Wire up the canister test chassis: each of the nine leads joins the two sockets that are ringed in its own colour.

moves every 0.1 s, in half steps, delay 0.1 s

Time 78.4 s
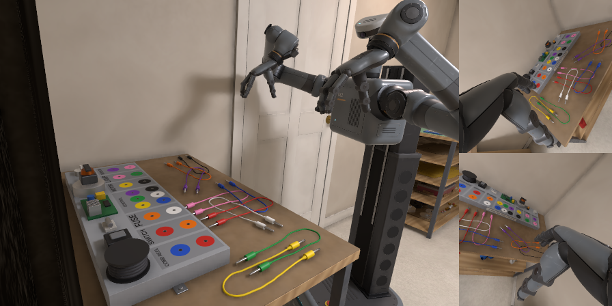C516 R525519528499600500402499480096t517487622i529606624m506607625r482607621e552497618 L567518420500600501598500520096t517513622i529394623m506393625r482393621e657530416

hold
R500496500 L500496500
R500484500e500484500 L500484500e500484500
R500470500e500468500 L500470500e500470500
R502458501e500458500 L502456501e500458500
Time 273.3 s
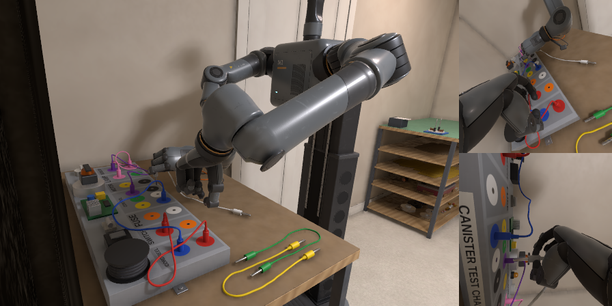C516 R441571447413541528455461420000t515534608i525556609m506545563r486543556e482508526 L486563379500600500563500422009t517472607i526436609m506456575r487460567e572492397

hold
hold
hold
R502514501
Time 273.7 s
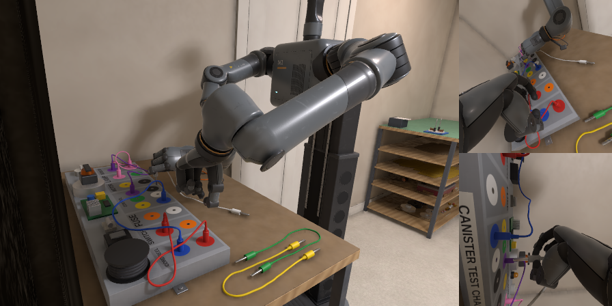C516 R441571447413541528455461420000t515534608i525556609m506545563r486543556e482508526 L486563379500600500563500422009t517472607i526436609m506456575r487460567e572492397

R503526499
R503530499497500501500
R503522499
R503516499
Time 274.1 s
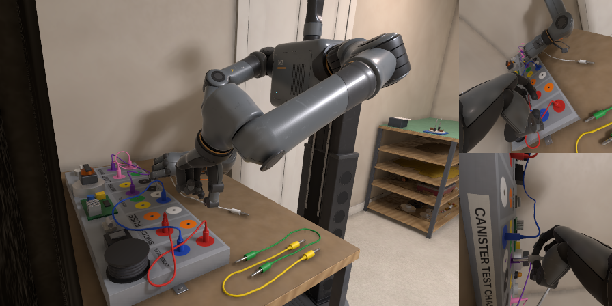C516 R441576447413541528455460420000t515534608i525556609m506545563r486543556e484512526 L486563379500600500563500422009t517472607i526436609m506456575r487460567e572492397

R500510500
R500510500
R502512501
R502512501
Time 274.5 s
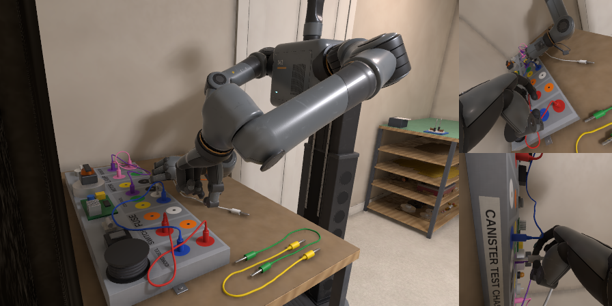C516 R442579447413541528455460420000t515534608i525556609m506545563r486543556e485514525 L486563379500600500563500422009t517472607i526436609m506456575r487460567e572492397

R502510501t504511495i499490495
R502506501t504513494i499488493
Rt504515493i499487492
Rt505516491i499485490
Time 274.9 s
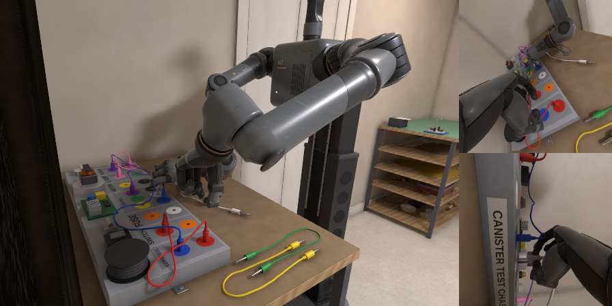C516 R442581447413542528455460420000t515534608i525556609m506545563r486543556e486515525 L486563379500600500563500422009t517472607i526436609m506456575r487460567e572492397

Rt505518490i499484489
Rt506518490i499483489
R502502501496500502500
R503504502492500505500t506518490
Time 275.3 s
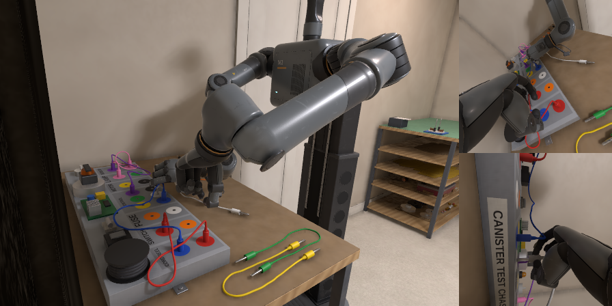C516 R442581447413542528455460420000t514535607i525556609m506545563r486543556e486515525 L486563379500600500563500422009t517472607i526436609m506456575r487460567e572492397

R503508502493500503500
R503512499
R503514499496500491500
R502514501494502482500
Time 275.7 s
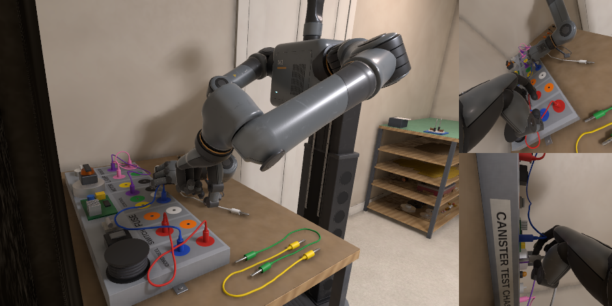C516 R442582447413542527455456423000t513536607i525556609m506545563r486543556e487518525 L487563379500600500563500422009t517472607i526436609m506456575r487460567e572492397

R501514503492502479500
R502514501492500479500
R502522501
R501526498
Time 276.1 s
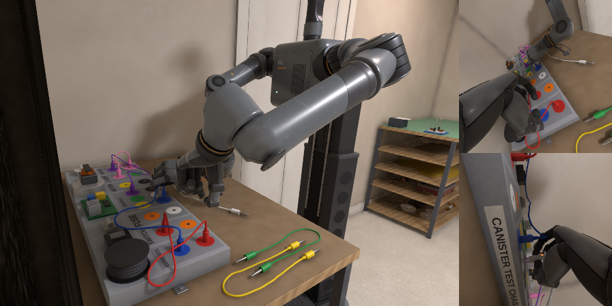C516 R442584447420555525448457426000t512536607i525556609m506545563r486543556e485517527 L487563379500600500563500422009t517472607i526436609m506456575r487460567e572492397

R503532499501500498500
R503542499
R501552498
R501558498
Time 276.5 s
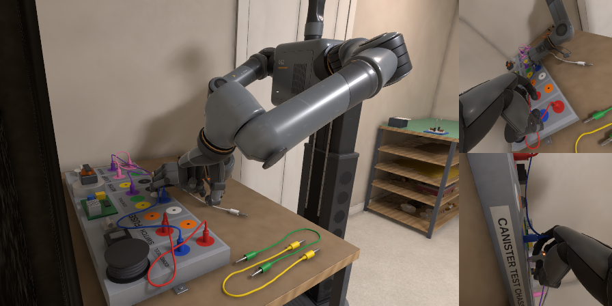C516 R442587447420555525447456427000t510538605i525556609m506545563r486543557e487519527 L487562379500600500563500422009t517472607i526436609m506456575r487460567e572492397

R501548498
R501538498
R501520498
R501504498
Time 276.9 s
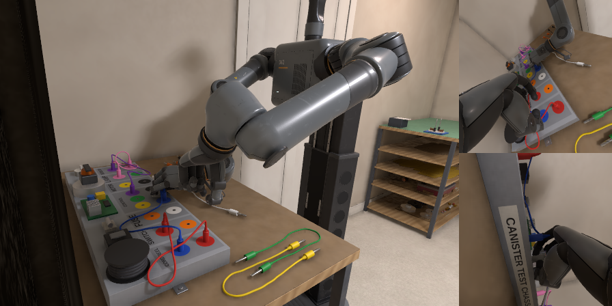C516 R442589447420555525447456428000t510538605i525556609m506545562r486543557e489521526 L487562380500600499563500422009t517472607i526436609m506456575r487460567e572492397

R501500498
R501500498
hold
hold
